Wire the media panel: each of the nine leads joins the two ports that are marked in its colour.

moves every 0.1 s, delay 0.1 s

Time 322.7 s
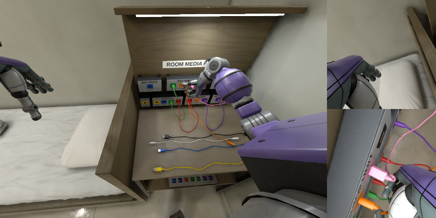C546 R528597380412541522543590502013t518527607i517566608m506543574r490540566e580577299 L419548302500600500545500411096t515512623i521394624m504394625r487393622e386538232 E473546

hold
hold
hold
hold
Rr499500500
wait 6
Rr501500500
Rm501501500
hold
hold
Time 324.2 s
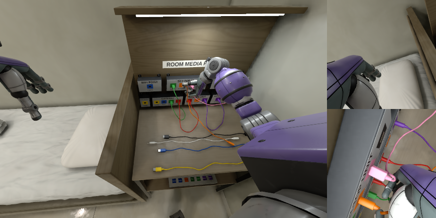C546 R528597380412541522543590502014t518527607i517566608m507544574r490540566e580577299 L419548302500600500545500411096t515512623i521394624m504394625r487393622e386538232 E473546

hold
Rm499499500
hold
hold
hold
Rt504493498
Rr499500500
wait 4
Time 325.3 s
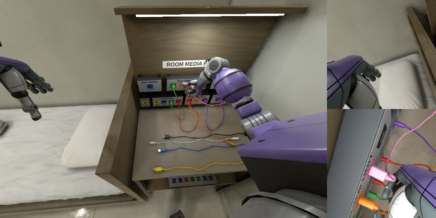C546 R528597380412541522543590502014t518526607i517566608m506543574r490540566e580577299 L419548302500600500545500411096t515512623i521394624m504394625r487393622e386538232 E473546

hold
Rt503494500
hold
hold
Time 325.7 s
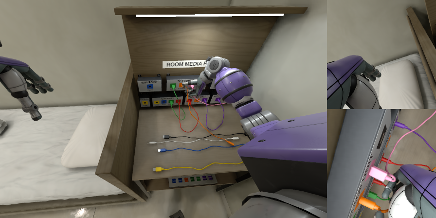C546 R528596380412541523543590502016t517524607i517566608m506543574r489540566e580576299 L419548302500600500545500411096t515512623i521394624m504394625r487393622e386538232 E473546

hold
hold
Rm500501500
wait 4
Rm500499500
Rt502499499
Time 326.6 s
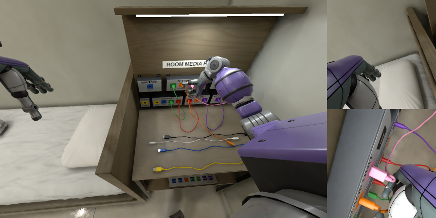C546 R528596381412540523542591503018t518522608i517566608m506544574r489540566e580576299 L419548302500600500545500411096t515512623i521394624m504394625r487393622e386538232 E473546

Rt498506500
Rt497508500
hold
R500499500
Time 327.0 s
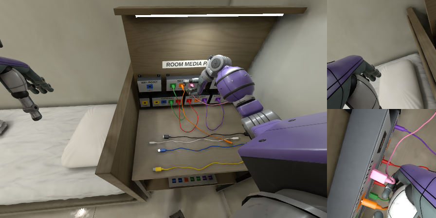C546 R529595381412540523542591503014t518526607i517566608m506543574r489540566e580576300 L419548302500600500545500411096t515512623i521394624m504394625r487393622e385538233 E473546

R499500500
R496502501
R494504501
R492504501
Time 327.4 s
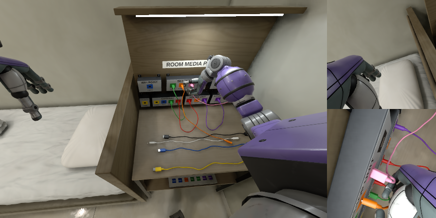C546 R528595381411540523542591503012t517528607i517566608m506543574r489540566e579576300 L419548302500600500545500411096t515512623i521394624m504394625r487393622e385538233 E473546

R493503500
R494502500
hold
hold
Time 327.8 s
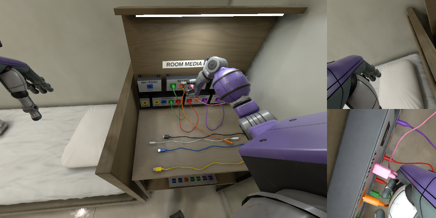C546 R526597381412540523542591503012t517528607i517566608m506543574r489540566e578577300 L419548302500600500545500411096t515512623i521394624m504394625r487393622e385538233 E473546

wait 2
R499499500t500499500i500498500
Rt500502500i500495500
Rt500503500
Rt500504500i501495500
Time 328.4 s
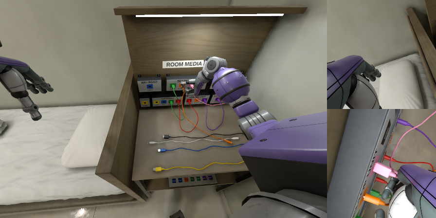C546 R526596381412540523542591503010t517528607i518564608m506543574r489540566e578577300 L419548302500600500545500411096t515512623i521394624m504394625r487393622e385538233 E473546

Rt500504500i501494500
hold
Rt500503499i500494499
Rt500503499i500494499
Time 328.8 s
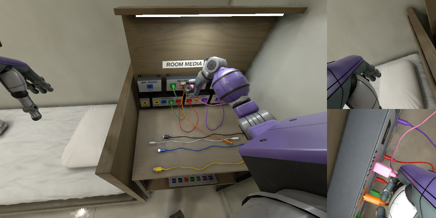C546 R525596381411540523542591503002t517533607i518557608m506543574r489540566e578577300 L419548302500600500545500411096t515512623i521394624m504394625r487393622e385538233 E473546

hold
Rt500503500i500500499
Rt500501500i500501500
Rt501503498i501495497r501500499
